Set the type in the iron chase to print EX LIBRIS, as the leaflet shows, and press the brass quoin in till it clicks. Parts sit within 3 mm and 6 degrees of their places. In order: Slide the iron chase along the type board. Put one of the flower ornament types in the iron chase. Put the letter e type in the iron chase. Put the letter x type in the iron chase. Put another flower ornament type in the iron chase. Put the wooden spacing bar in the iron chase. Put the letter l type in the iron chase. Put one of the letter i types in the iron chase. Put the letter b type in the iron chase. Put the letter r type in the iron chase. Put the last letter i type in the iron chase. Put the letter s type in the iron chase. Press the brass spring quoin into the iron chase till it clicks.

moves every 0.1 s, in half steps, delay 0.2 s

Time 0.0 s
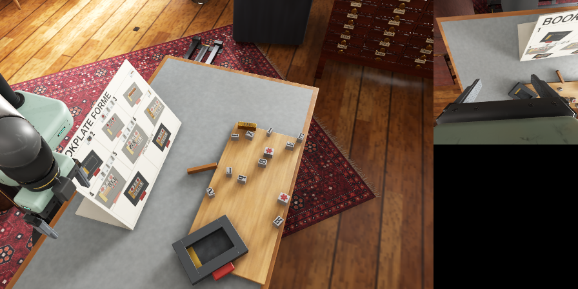C553 R418656325500600500532500595110e351578384

hold
R500494500
R500480500e500482500
R500464500e500464500
R500454500e500456500
R500452500e500458500
R500454500e500458500
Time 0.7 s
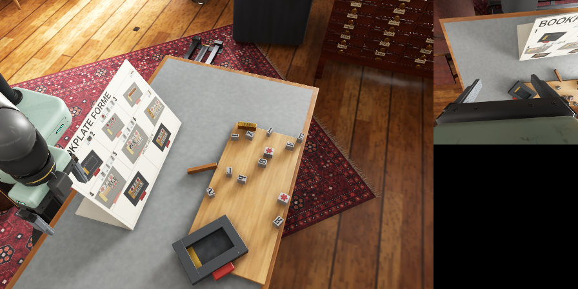C553 R418647325500600500532500595110e351572384

R500466500e500458500
R500482500e502470498
R500496500
hold
hold
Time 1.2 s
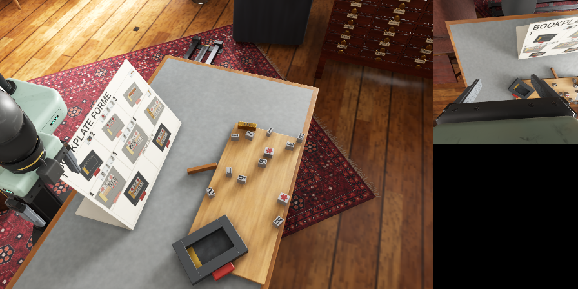C553 R418641325500600500532500595110e351563384

hold
hold
B500505500
B500516500
B501530500
B501543500
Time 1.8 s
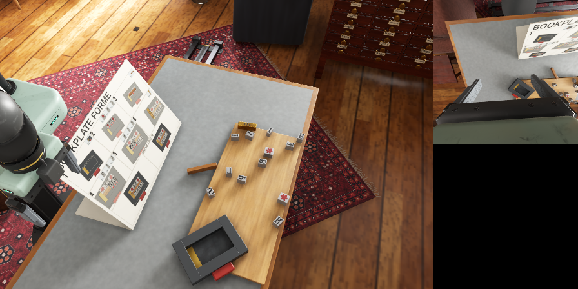C553 R418641326500600500532500595110e352564387

B501552500
B501558501
B501560501
B502557500
B501551500
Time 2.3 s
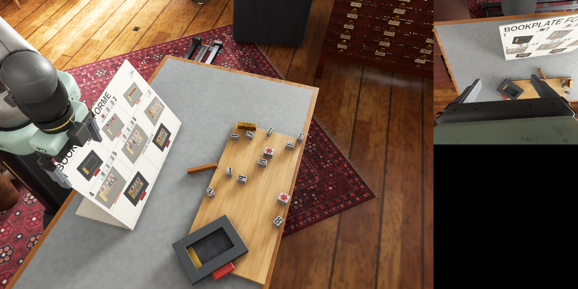C553 R428641355500600500531500595110e362564414

B500542500
B501529500
B501515500
hold
hold
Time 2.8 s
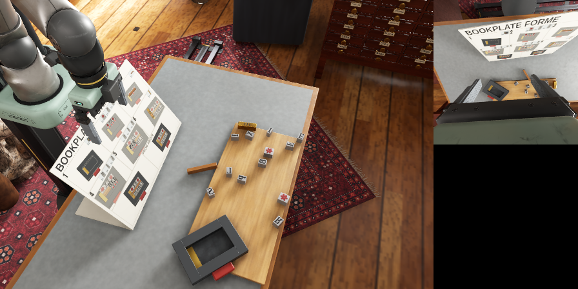C553 R435641374500600500531500595110e369564433

hold
hold
hold
hold
R516516498500502500460
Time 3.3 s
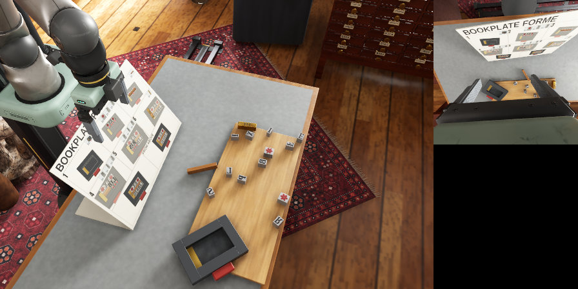C553 R435641374500600500532500595110e368564432

R532532497500504500460
R550552493500506500460
R562562492500506500476
R568570492500508500500
R570572492500510500500
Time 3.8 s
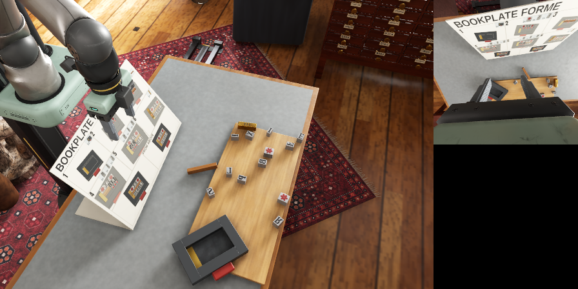C553 R445651372500600500535500594050e377568427

R570570492500512500500
R570570492500510498500
R570572492498510498500
R570572494498510498500
R570572492500510500500
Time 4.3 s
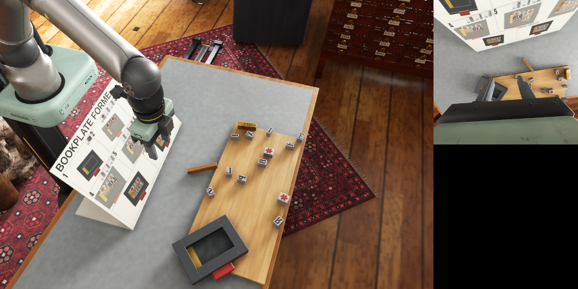C553 R462669370500600501543500590050e394582419

R566572492500510500500
R560568491500508498500
R552560495500506498500
R534546495498506500500
R520532496
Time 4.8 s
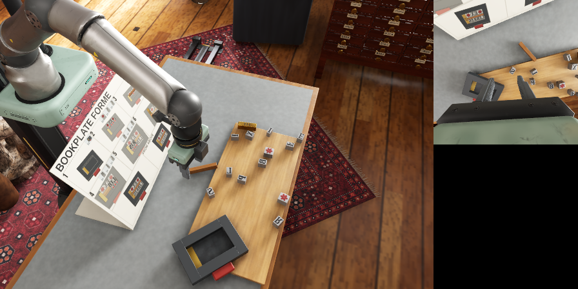C553 R481690368500600501552500586050e410601413

R510516498
R504506500500500498500
hold
hold
hold
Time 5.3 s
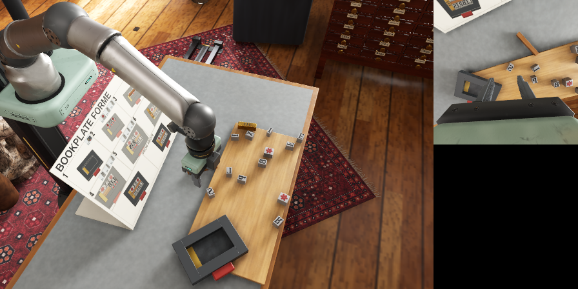C553 R484694368500600500553500585050e412605413

R498510482502486500490
R497522462502468498500
R493536440502446494500
R494542428502426492500
R494546420500416490500
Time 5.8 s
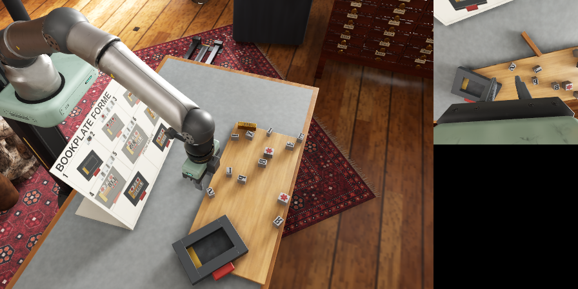C553 R484699360502600501531498595040e411610406

R496548422500414490500
R494546430498422490500
R493546442498434492500
R497540462498456494500
R500532480498476496500
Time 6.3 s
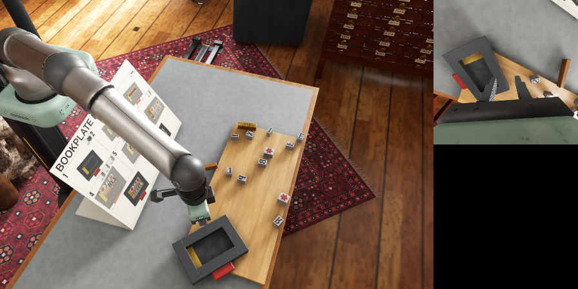C553 R482710342507600505464498593040e409631392

R500516492
R500506498
hold
R500500500500500500500
hold
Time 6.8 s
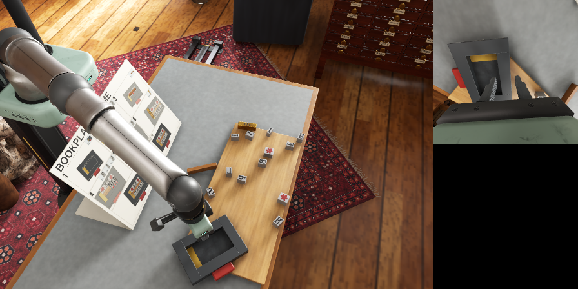C553 R482716338509599505449500586040e409636390

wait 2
R502514500
R502528498
R502532498
R500524500
R500514500
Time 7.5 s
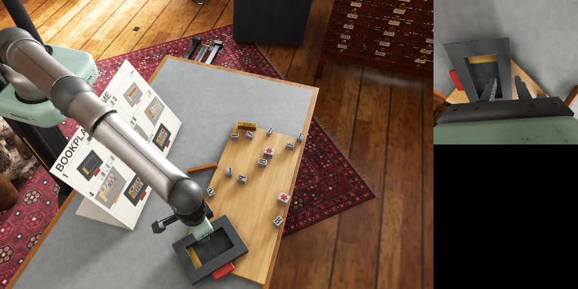C553 R482720338509599506449500586040e409640390

R500506500
R500502500
R500502500500500500476
hold
hold
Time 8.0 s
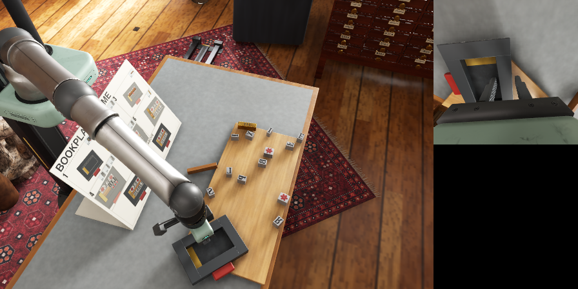C553 R482722338509599505449500586032e409641390

hold
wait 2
R492500502500492500500
R484500506500484500500
R472500511500472500500
R466500515500466500500
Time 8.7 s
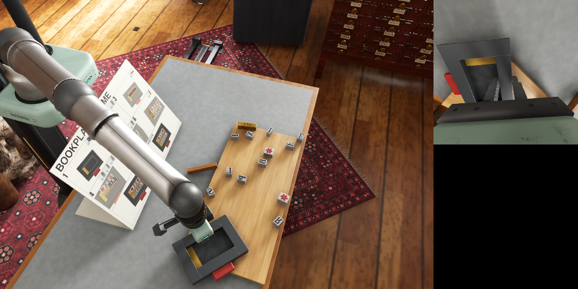C553 R481722338509599506445500583028e408638390

R462500517500462500500
R462500515500464500500
R470500513500472502500
R478500509502482502500
R488500506502490502500
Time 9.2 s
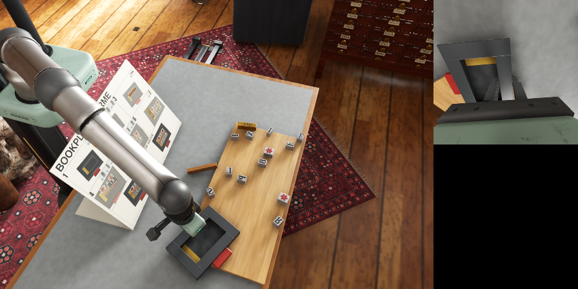C553 R473722341507599508422501563028e402628387

R494500504502496502510
R496500502500498502508
hold
R500500500500500500500
hold
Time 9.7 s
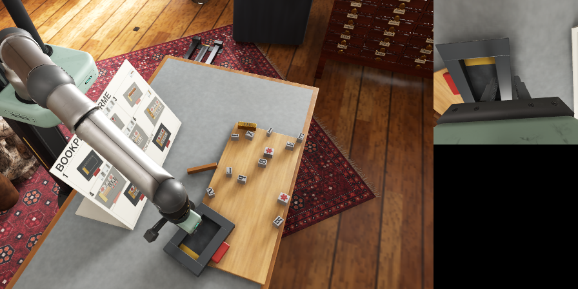C553 R471722342506599508418500558036e401626387

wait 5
R498500498
hold
R500500500
hold
R500490500
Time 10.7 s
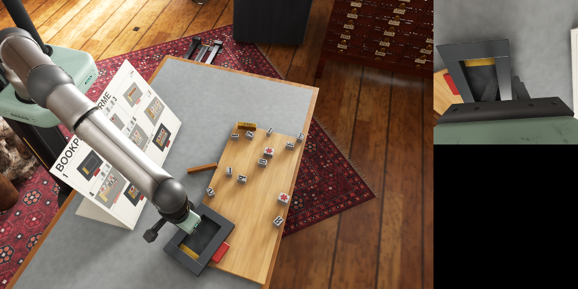C553 R471722342506599508419500558036e401626387

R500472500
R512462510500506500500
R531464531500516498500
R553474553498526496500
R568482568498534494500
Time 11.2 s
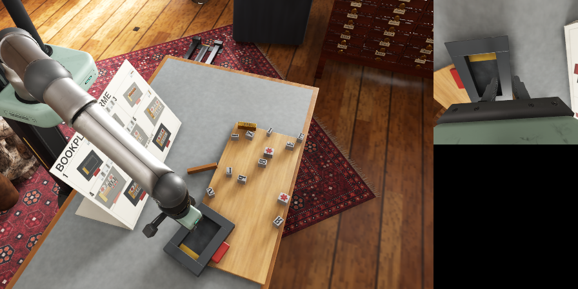C553 R474716345507599508422501563036e402622389

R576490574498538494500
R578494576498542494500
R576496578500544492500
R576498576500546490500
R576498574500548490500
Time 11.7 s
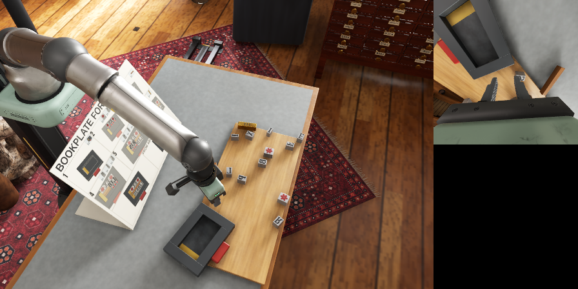C553 R494713365515599502450506587036e412618402

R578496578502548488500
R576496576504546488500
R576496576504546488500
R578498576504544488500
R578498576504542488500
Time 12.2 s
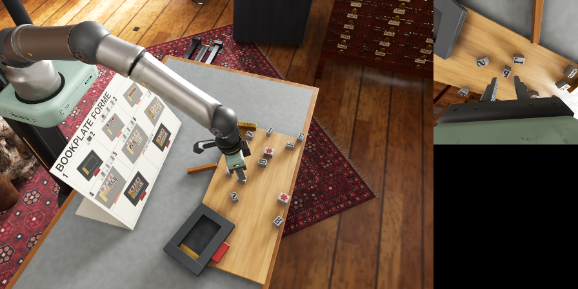C553 R515712386525597495494506600036e423619418

R572500572504538488500
R568504568506532490500
R555510553504524492500
R535520533502514494500
R516518516500508496500
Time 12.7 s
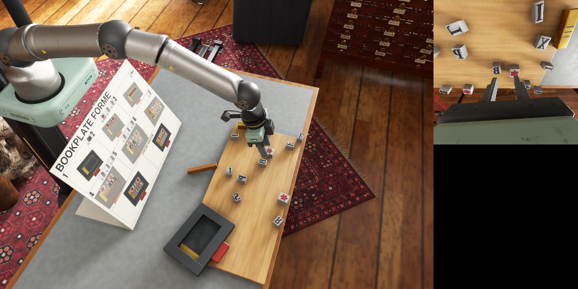C553 R535713405532594490528501596036e432631433

hold
hold
hold
hold
hold
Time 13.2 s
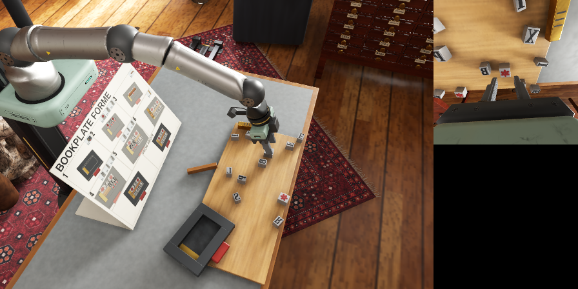C553 R536715406533594489530500595036e433634435

R500510498502498500500
R500522498502496500500
R500524498500498500500
R500518500
R500512500
R500506500
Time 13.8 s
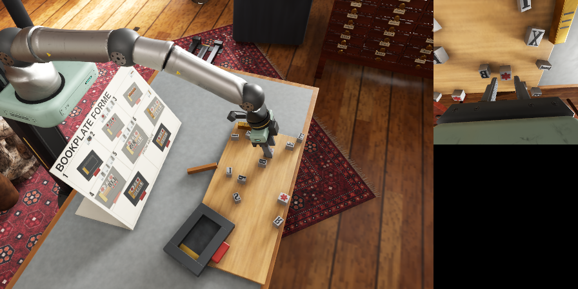C553 R536719406533594490529500596036e434637434

hold
R500500500500500500484
hold
hold
hold
